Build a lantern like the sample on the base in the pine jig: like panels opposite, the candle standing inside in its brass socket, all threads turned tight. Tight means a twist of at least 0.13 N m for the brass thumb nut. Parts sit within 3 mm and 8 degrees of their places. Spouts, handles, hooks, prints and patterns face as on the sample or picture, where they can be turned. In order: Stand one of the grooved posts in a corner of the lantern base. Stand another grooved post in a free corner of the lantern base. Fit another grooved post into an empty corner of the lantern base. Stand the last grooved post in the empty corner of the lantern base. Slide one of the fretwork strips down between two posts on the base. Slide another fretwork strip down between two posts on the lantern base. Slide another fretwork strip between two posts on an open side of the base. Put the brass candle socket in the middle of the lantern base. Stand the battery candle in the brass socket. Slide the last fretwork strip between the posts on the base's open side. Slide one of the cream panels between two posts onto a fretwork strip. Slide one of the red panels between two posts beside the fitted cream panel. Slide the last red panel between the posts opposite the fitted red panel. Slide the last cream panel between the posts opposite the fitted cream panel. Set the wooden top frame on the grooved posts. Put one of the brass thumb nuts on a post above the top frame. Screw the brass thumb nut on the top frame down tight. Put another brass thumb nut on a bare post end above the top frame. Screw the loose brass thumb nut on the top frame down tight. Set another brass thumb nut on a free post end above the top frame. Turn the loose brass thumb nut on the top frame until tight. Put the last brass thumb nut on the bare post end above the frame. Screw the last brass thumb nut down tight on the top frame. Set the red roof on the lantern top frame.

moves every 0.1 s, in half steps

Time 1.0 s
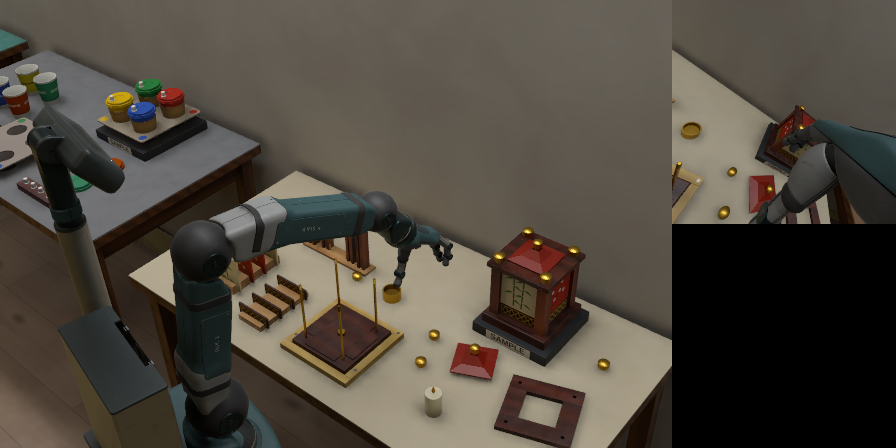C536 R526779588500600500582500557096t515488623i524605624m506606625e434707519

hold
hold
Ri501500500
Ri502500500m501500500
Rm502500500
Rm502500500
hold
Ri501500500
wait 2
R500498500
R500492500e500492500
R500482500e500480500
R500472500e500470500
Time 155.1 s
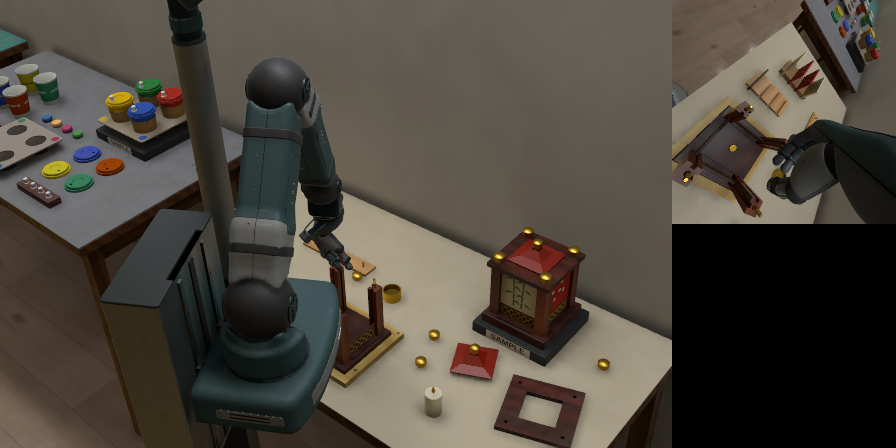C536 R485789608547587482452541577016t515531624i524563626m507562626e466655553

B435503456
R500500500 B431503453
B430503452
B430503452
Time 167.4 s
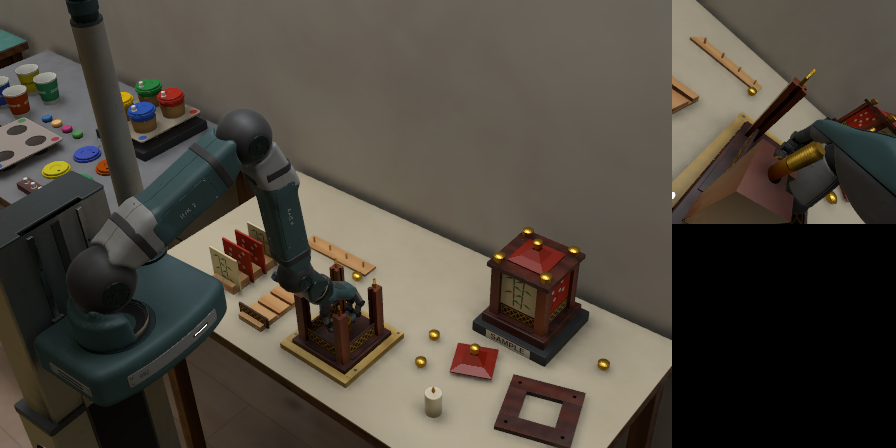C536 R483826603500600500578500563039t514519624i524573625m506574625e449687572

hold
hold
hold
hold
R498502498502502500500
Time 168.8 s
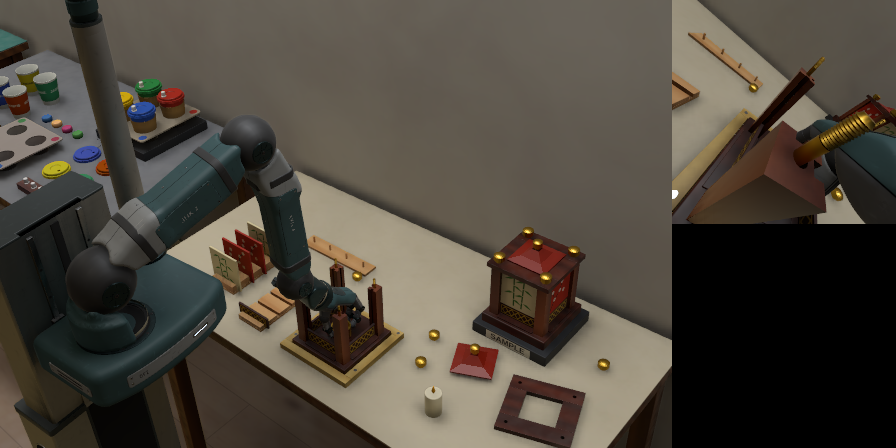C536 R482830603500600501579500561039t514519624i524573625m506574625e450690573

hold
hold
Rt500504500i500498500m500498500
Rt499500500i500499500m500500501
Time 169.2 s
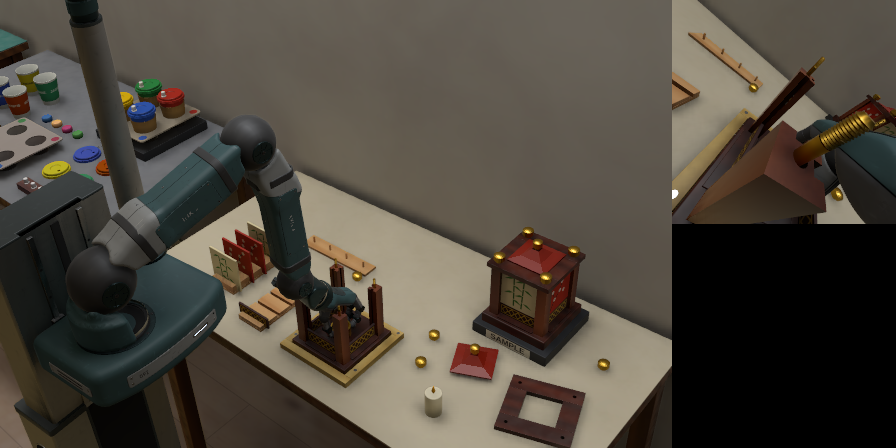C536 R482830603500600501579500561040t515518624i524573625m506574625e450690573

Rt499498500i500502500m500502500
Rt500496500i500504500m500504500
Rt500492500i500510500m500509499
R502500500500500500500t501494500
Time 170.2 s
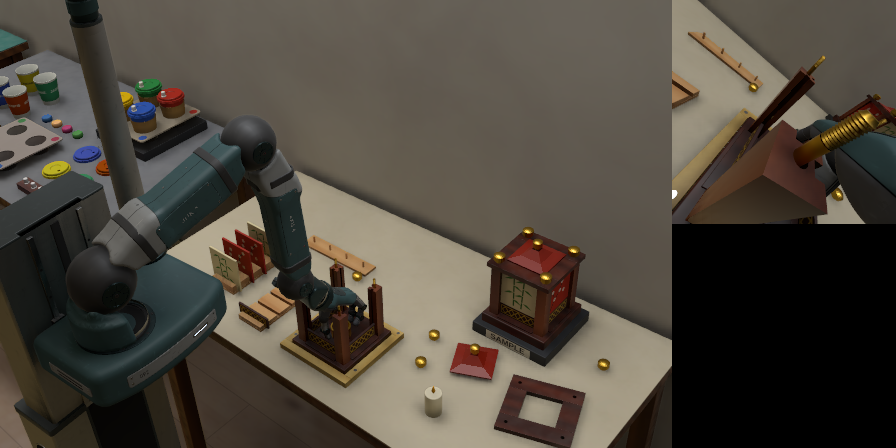C536 R482829603500600501579500561057t515510624i524583626m506583625e450690573

R498444500
R498418498
R501400496
R502396488500502500500
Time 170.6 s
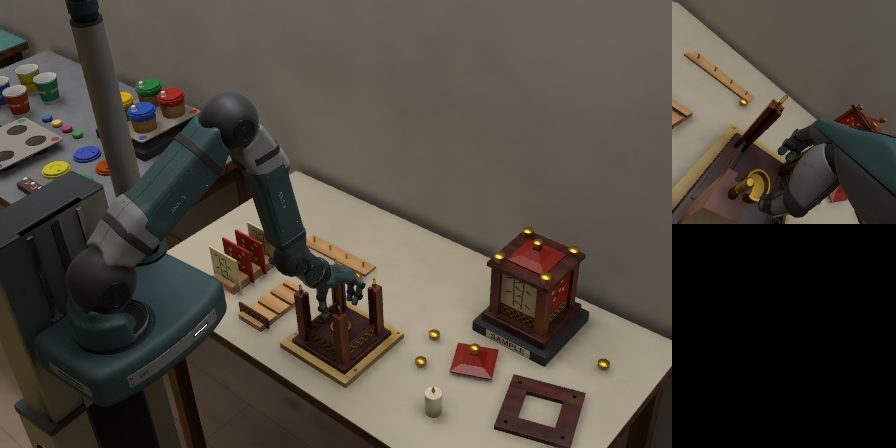C536 R483811603500600501579499561057t515510624i524583626m506583625e444676568

R502402474500506502500
R505426450500510502500
R508452430500514500500
R510482421500516500500
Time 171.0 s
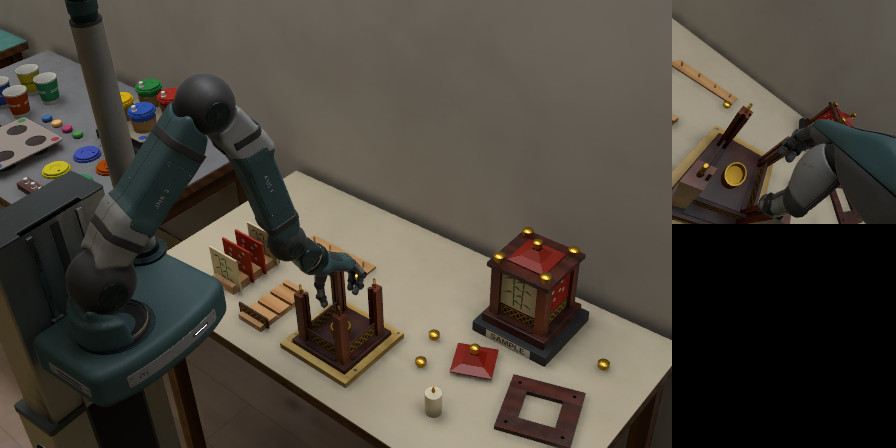C536 R483797592500600501584499554057t515510624i524583626m506583625e438662558

R510504419498518502500t500504500i500496500m500496500
R515520413498520502500t501505500i500498500m500498500
R523526408500522500500t500503500i500497500m500497500
R538530406500524498500t500504500i500498500
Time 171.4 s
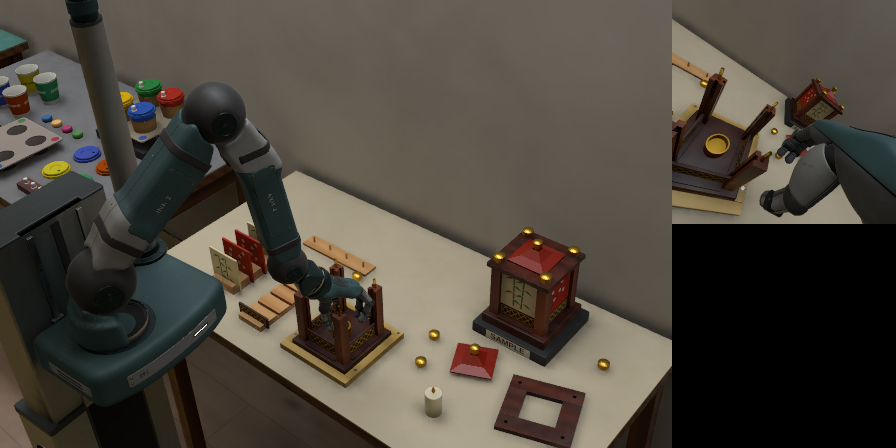C536 R486800576500600501590500543051t515514624i524580626m506580625e442662550

R550532408500526500500t500499500i500499500m501500500
R567534417498524500500t500499500m500499500
R581534429498522500500t500499500
R591532443498518500500
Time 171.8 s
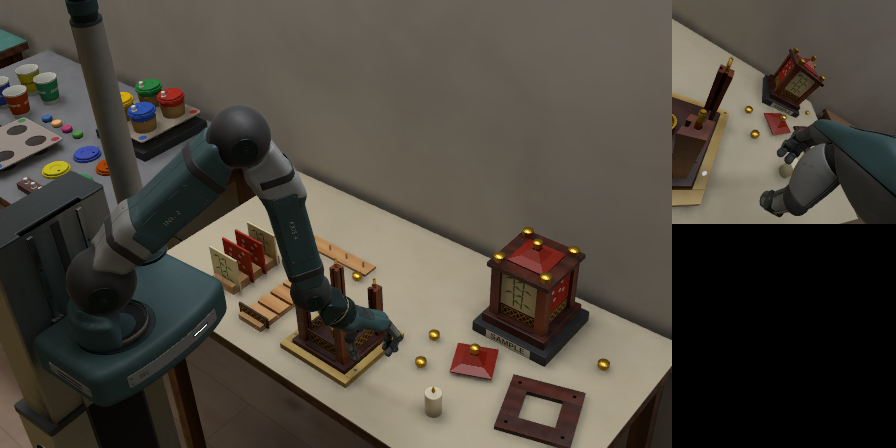C536 R499808560500600501596500527050t515514624i524579626m506579625e452669542

R598532454498514500500
R600530464498512498500
R599528470500510498500
R584528476500508498500
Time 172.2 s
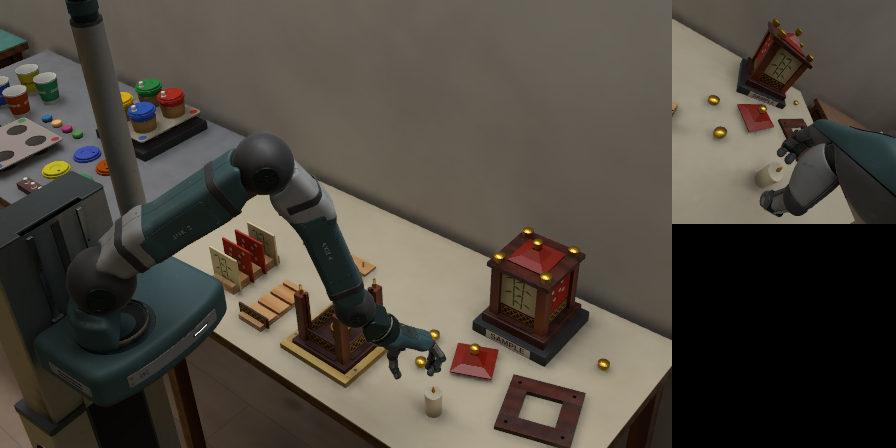C536 R522815551500600500599500517050t515514624i524579626m506579625e461679537

R565530481
R538530489500502500500
R515526494
R502516498500500498500
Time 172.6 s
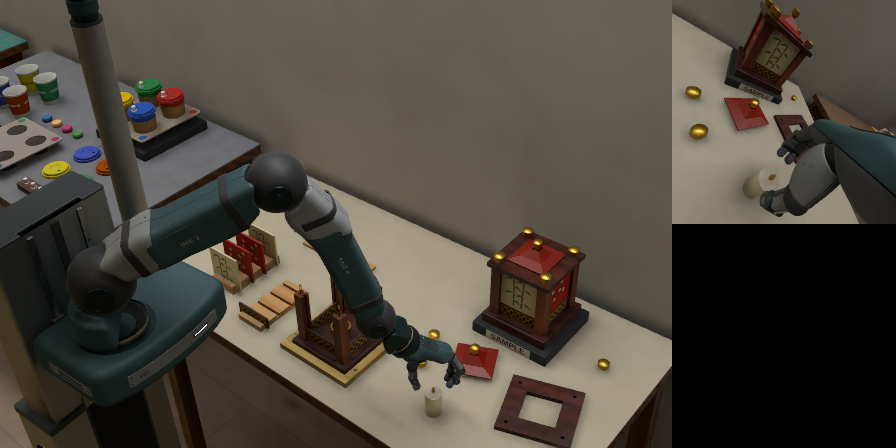C536 R529820549499600500599501515050t515514624i524579626m506579625e465687536

hold
hold
hold
hold
R500512500
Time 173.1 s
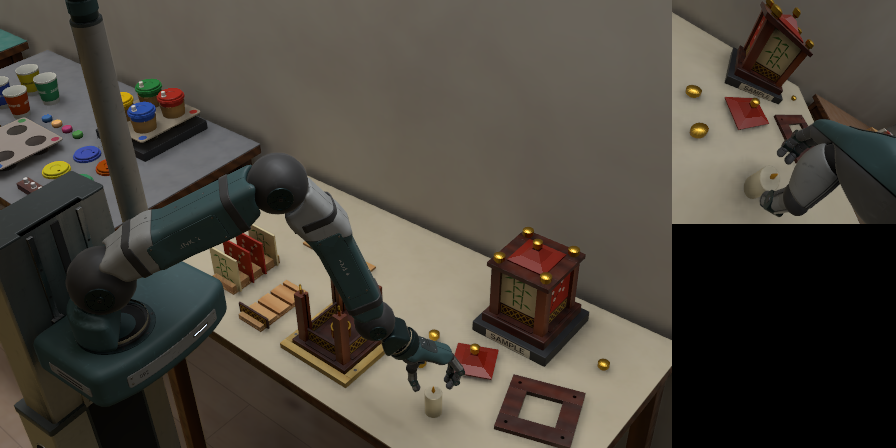C536 R529821549500600500599500515050t515514624i524579626m506579625e465688536

R500524500
R500532500
R500534500
R498528500
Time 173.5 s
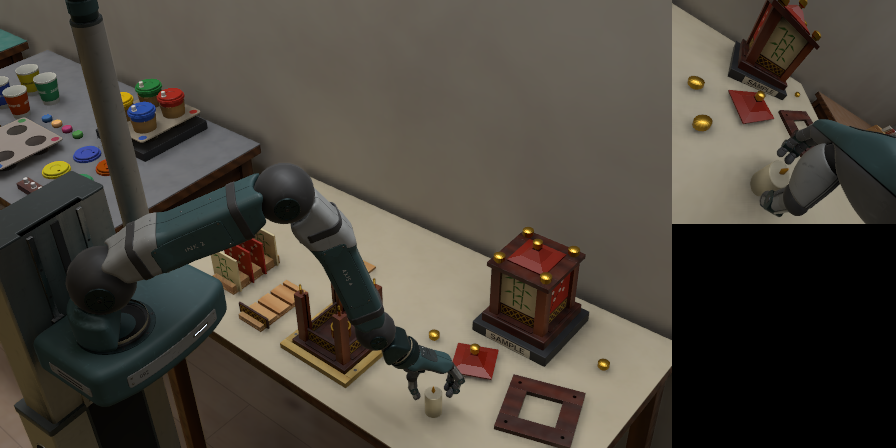C536 R529827549500600500599500515050t515514624i524579626m506579625e468693536

R500518500
R500508500
hold
hold
Rt500506500i500494500m500494500
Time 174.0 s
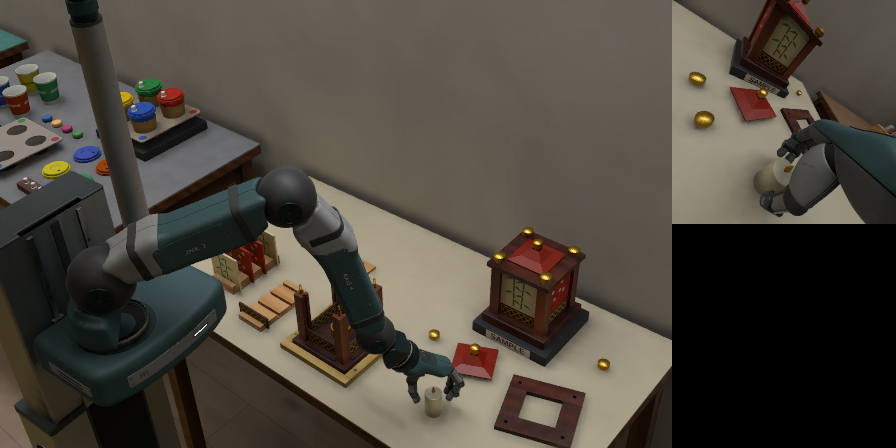C536 R529830549500600500599500515049t515514624i524579626m506579625e468695536

Rt500512500i500488500m500488500
Rt500512500i500487500m500488500
Rt500510500i500494500m500495500
Rt500499500m500499500
Rt500504499i499499499m500498499
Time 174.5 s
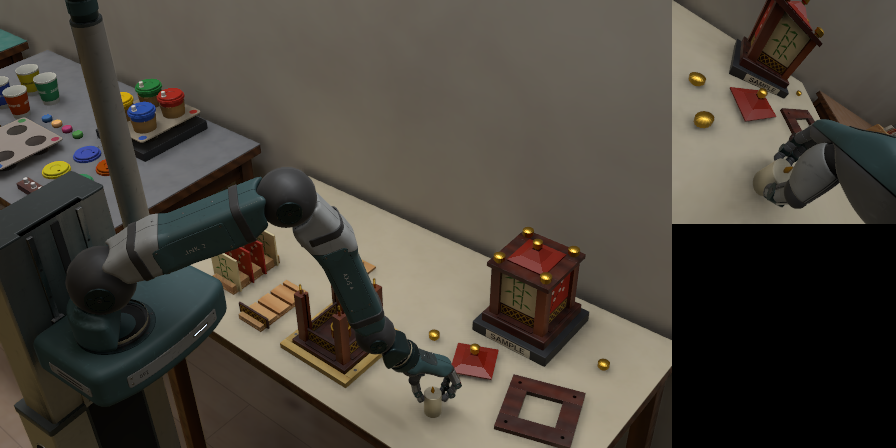C536 R529830549500600500599500515031t515523625i524568626m506570626e468695536

Ri499498499
Rt500507498i500496499m500495498
Rt500505499m500495499
Ri500497500m500496499
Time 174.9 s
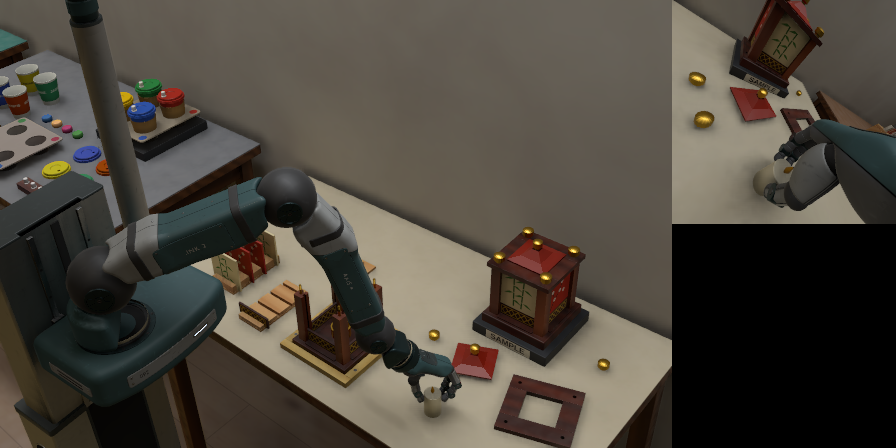C536 R529830549500600500599500515030t515523624i524567625m506569625e468695536

hold
R500496500
R498476500
R495452505500498500500
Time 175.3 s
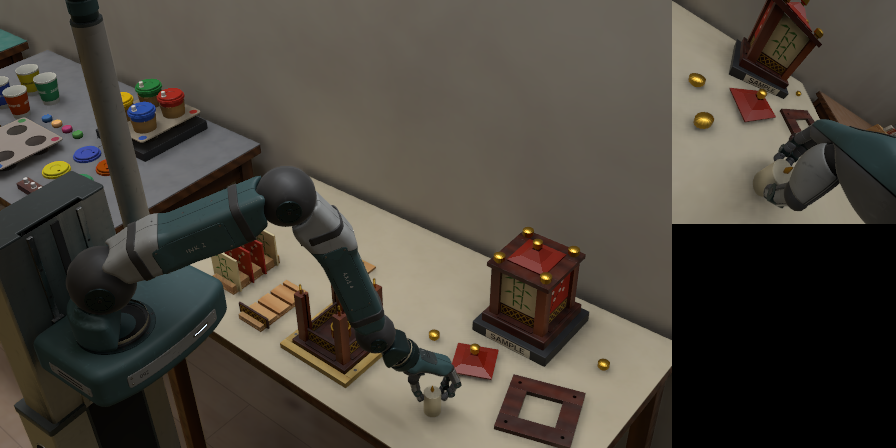C536 R529828549500600500599500515030t515523624i524567626m506569625e468694536

R481438521500494500500
R464434541500490500500
R447442561500486500500
R435454573500482502500
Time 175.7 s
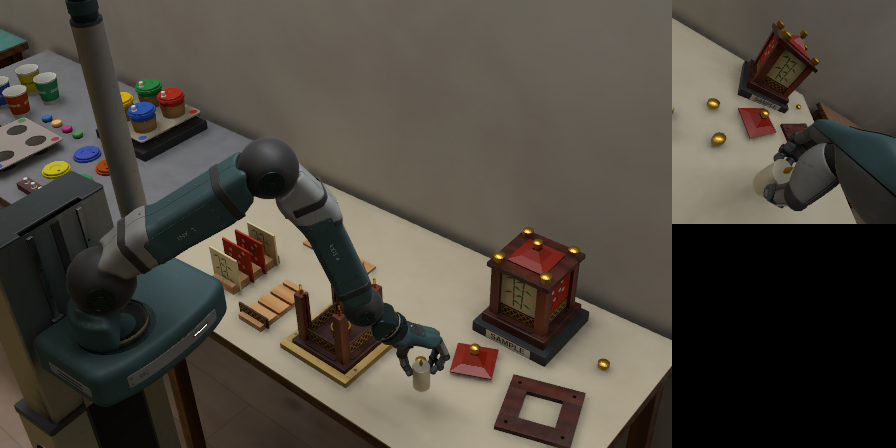C536 R522815557501600500598499522030t515523624i524567626m506569625e461681540

R430460579500480502500t501506499
R429460583500480500500m500496499
R429460583500478500500
R429460583500478502500
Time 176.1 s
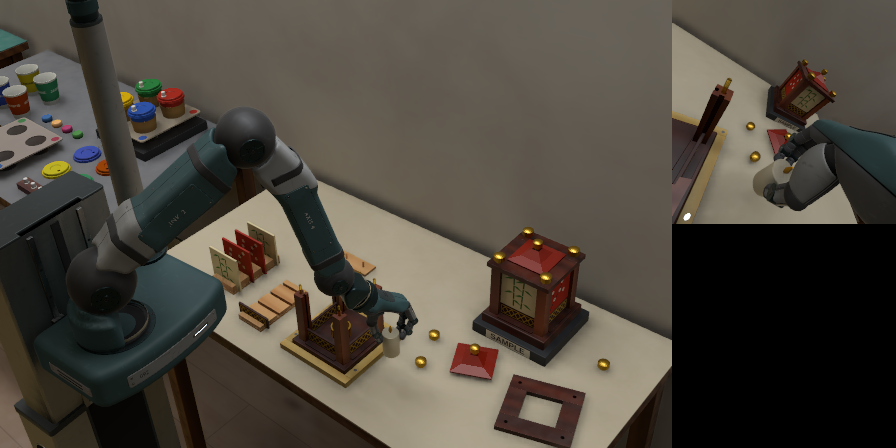C536 R508806574501600500593499536030t515523624i524567626m506568625e452672548

R429460583500478502500
R427462584502478500500
R427474584502476500500
R429490583500476500500
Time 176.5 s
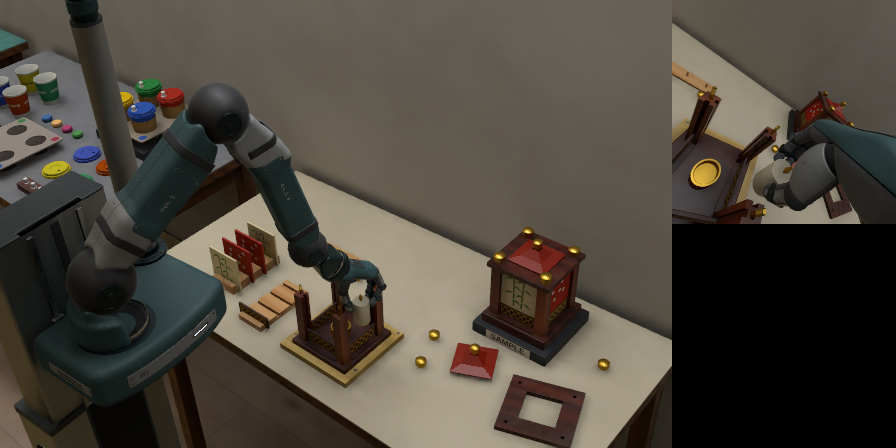C536 R493799590501600500586499551030t515523624i524567626m506568626e442665556

R439520572500480502500
R453550556500484502500
R469570536500490500500
R483570520t500506499
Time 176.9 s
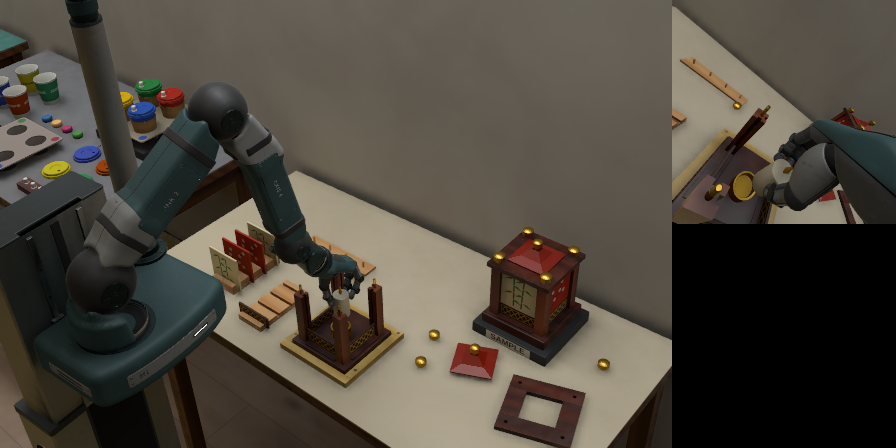C536 R483808602500600500579500561030t515523624i524567626m506568626e442671565

R491552509502498500500
R497530504
hold
R500502500
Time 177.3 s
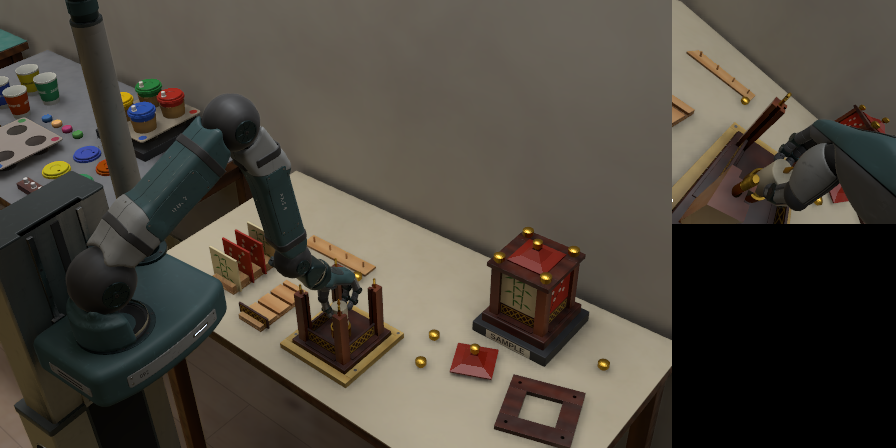C536 R482815603500600500578500562030t515523624i524567626m506568626e445677569

hold
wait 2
R500504500500502502500
R500506500502504502500
R500506500
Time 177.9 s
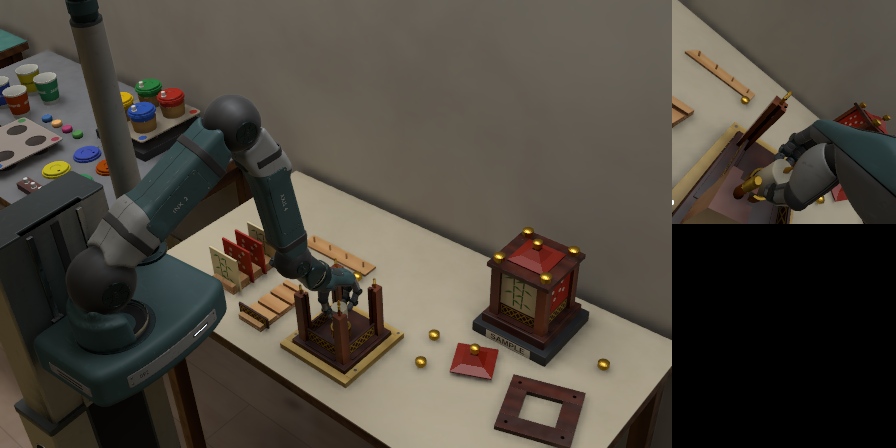C536 R482816603499600501579500561030t515523624i524567626m506568626e445678569

R500506500
R500510500
R500514500
R500514500
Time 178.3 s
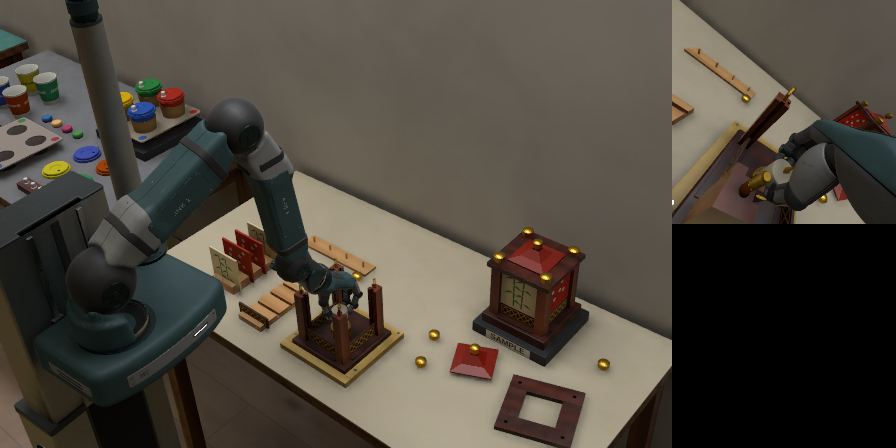C536 R482819603499600501579500561030t515523624i524567626m506568626e446680570

R500512498
R500506498
R500502500
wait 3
Rt499503500i500499500m500498500
Rt500499500i500499500m500499500
Rt500498500i500502500m500502500
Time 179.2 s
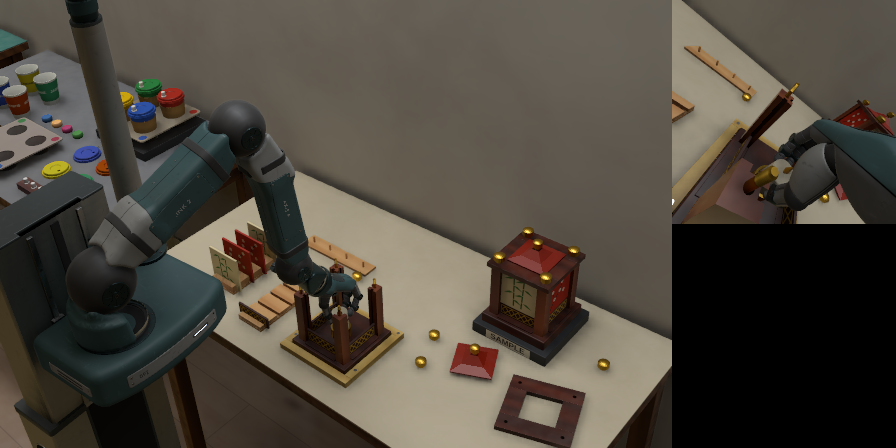C536 R482820603499600501579500561031t515521625i524567626m506569626e447681570

Rt500496500i500505500m500504500
Rt500492500i500512500m500510500
Rt500494500i500510500
Rt500498500i500505500m500505500
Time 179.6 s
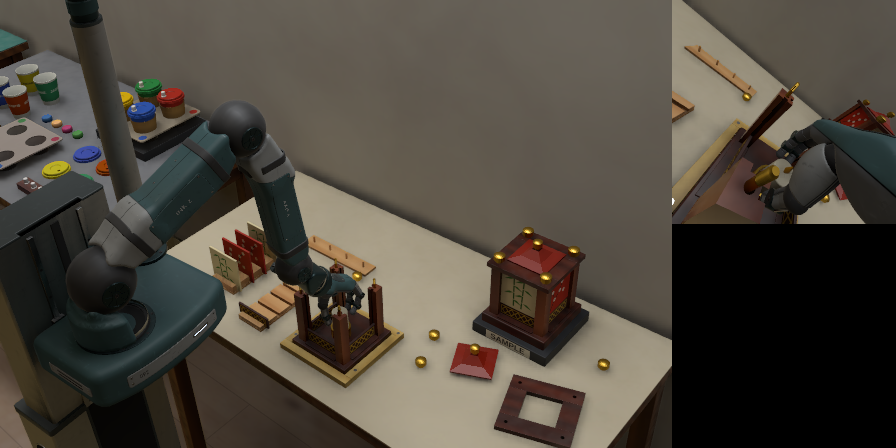C536 R482820603499600501579500561047t515515625i524577626m506577626e447681570

hold
hold
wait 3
R500474500
R500446500
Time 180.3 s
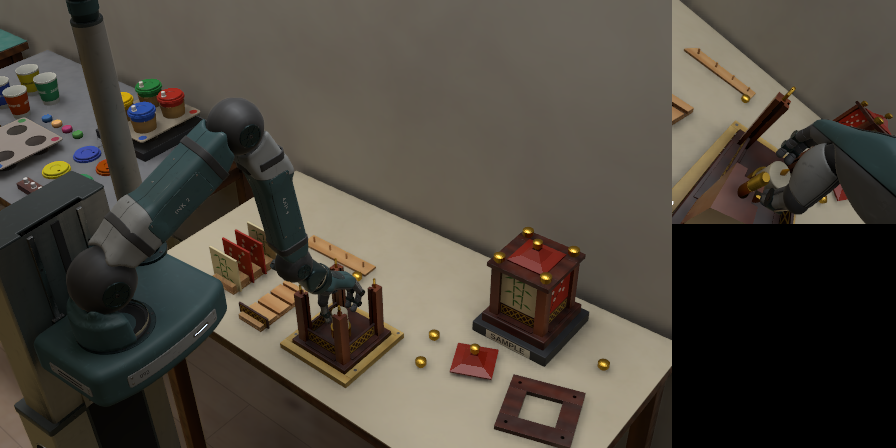C536 R483816603499600501579500561047t515516625i524578626m506578626e446680570

R498418498
R498400498
R500392500
R500400500
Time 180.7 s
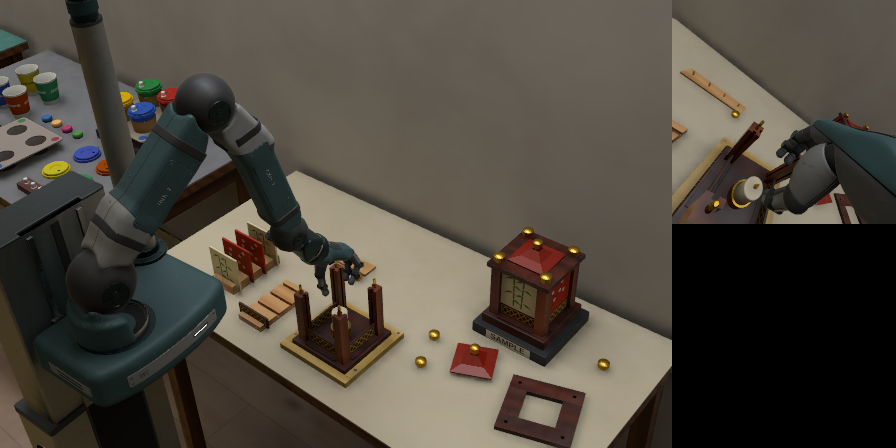C536 R482796603499600501580500561047t515516625i524578626m506578626e437664562

R500424500
R500450500
R500476500
R500492500
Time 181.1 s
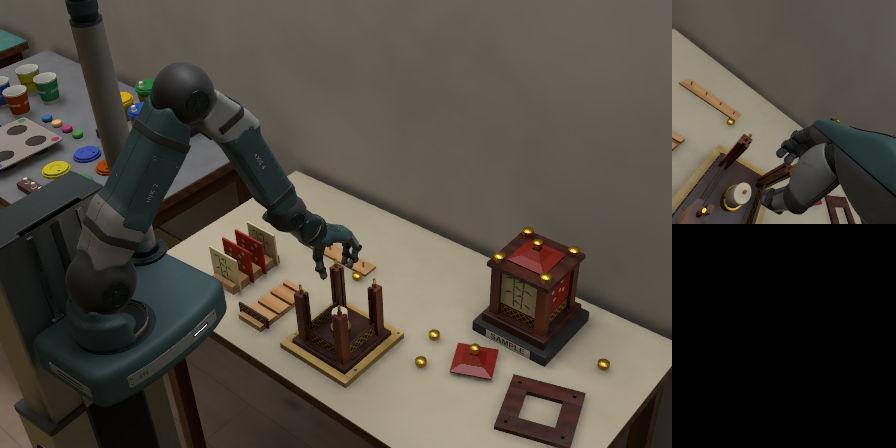C536 R482787603499600501580500561047t515516625i524578626m506578626e430656557

hold
hold
B500500496
B500500485
R500500500 B500500474
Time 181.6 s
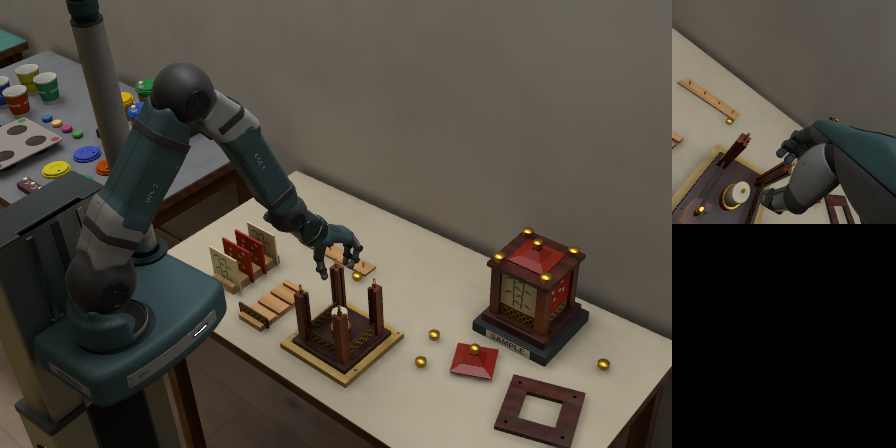C536 R483787602499600501580500559047t515516625i524578626m506578626e430656556

R500500498 B500500474
B499500486
B492500497
B480500502
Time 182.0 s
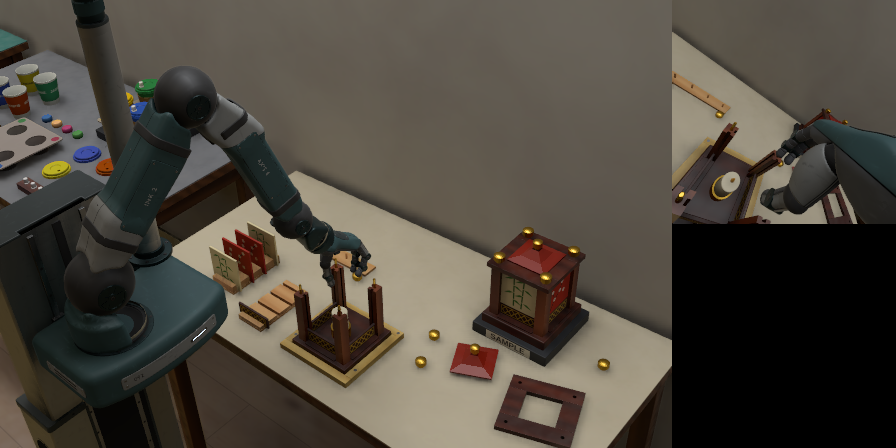C536 R486787597499600501583500555047t515516625i524578626m506578626e430656554

B466500501
B454500501
B445500500
B439500500
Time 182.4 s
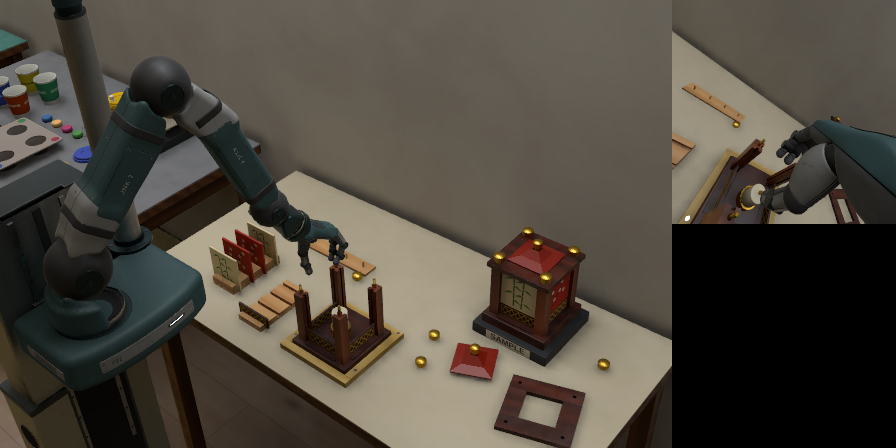C536 R472787609499600501583500556047t515516625i524578626m506578626e417656566

B436500500
B437500500
R500500500 B442500500
B450500500
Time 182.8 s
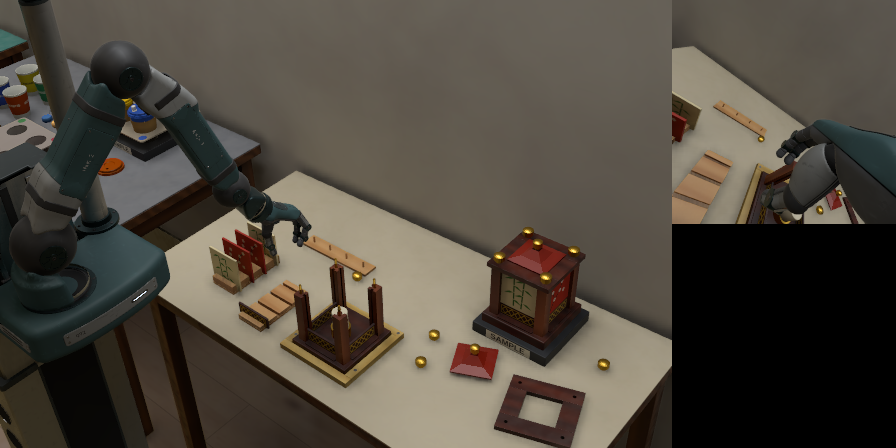C536 R452787627499600501583500556047t515516625i524578626m506578626e397656583

B459500500
B471500500
B485500500
hold
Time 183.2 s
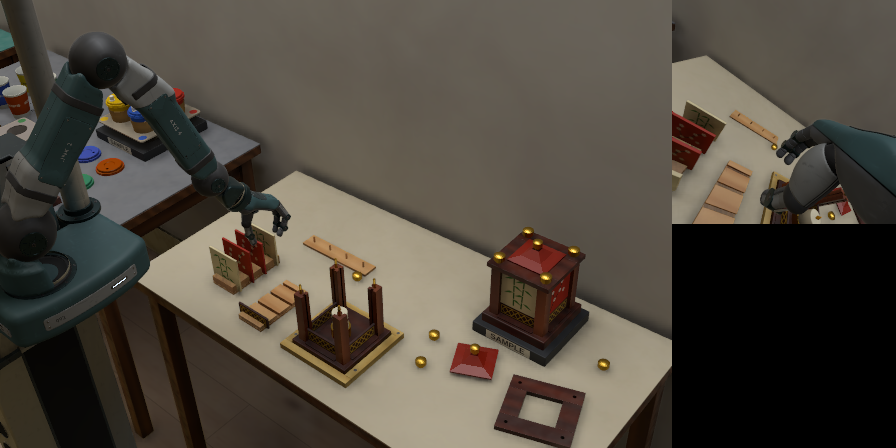C536 R442787636500600501583500556047t515516625i524578626m506578626e388656592

hold
hold
hold
hold
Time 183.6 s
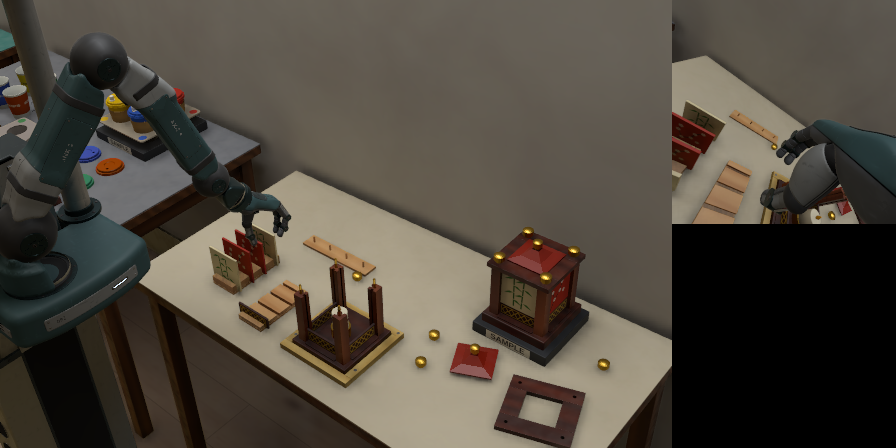C536 R443787635499600501583500556047t515516625i524578626m506578626e388656592

hold
hold
hold
R489522490496494497500t500509500i500491500m500492500
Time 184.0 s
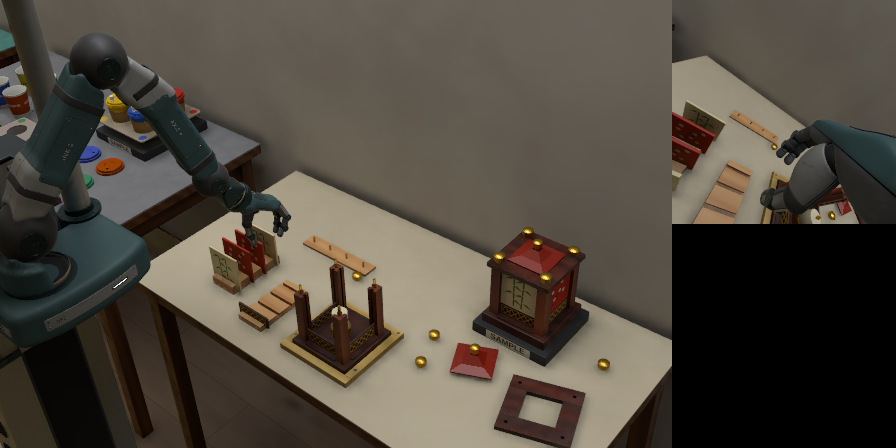C536 R443787635499600501583500556047t515516625i524578626m506578626e388656592

R479546477493486493500t500514500i500486500m500487500
R468568467487480490500t500513499m500487499
R461584460486476488500t500505499i499497499m500497499
R463596462488478488500t500503500i499497500m500497500
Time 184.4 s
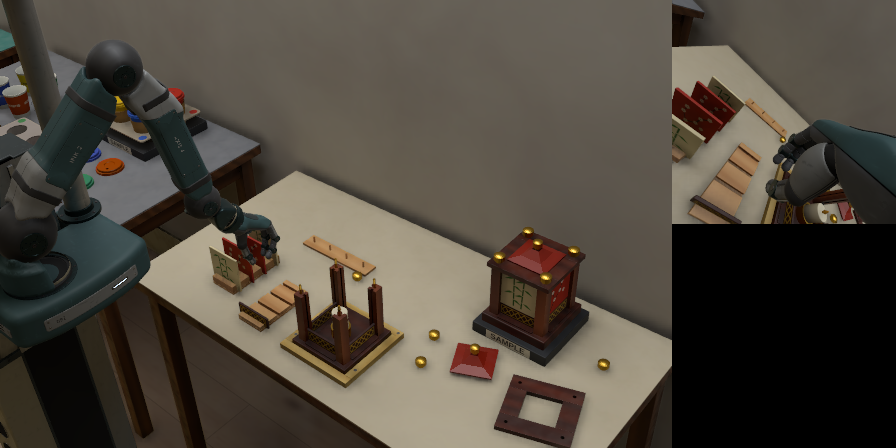C536 R438797630505600495577500564021t515528624i524565626m506565625e394663596

R468600467489482490500t500501499i499497499m500498499
R479600477493488493500t500503499i500495499m500497499
R488594486495492495500t500501500i500499500m500499500
R493570495t500503500i500499500m500499500
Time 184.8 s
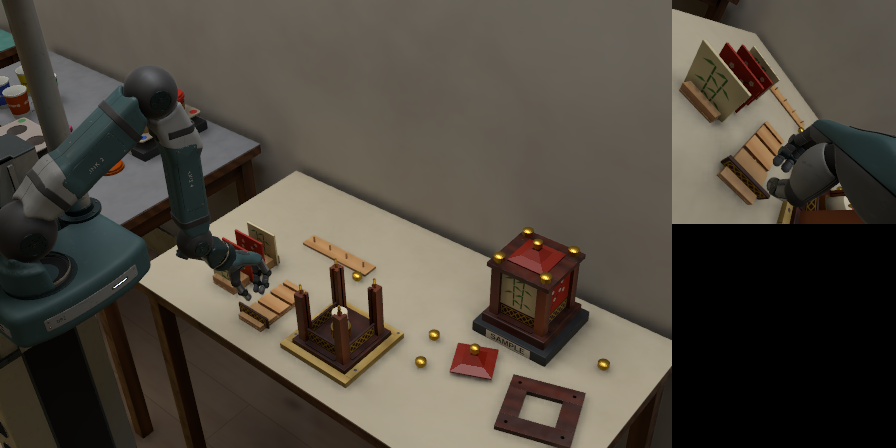C536 R433818624512599489569500573016t515531623i523561625m506564624e405680604

R498540498i500499500m500499500
R500518500t500499500i500501500
Rt500498501m500500501
hold
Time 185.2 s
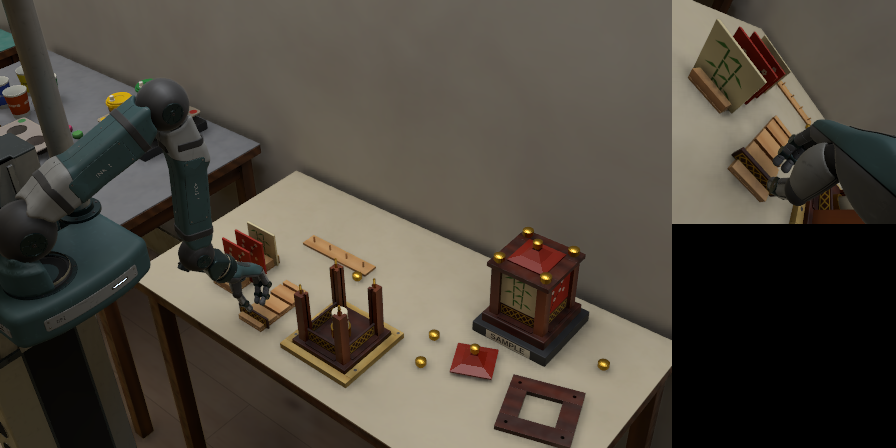C536 R432827623513598488568500574016t515531624i523562625m506563625e408686605

hold
R498500500
hold
R500500500
hold
R500500500
R498510500
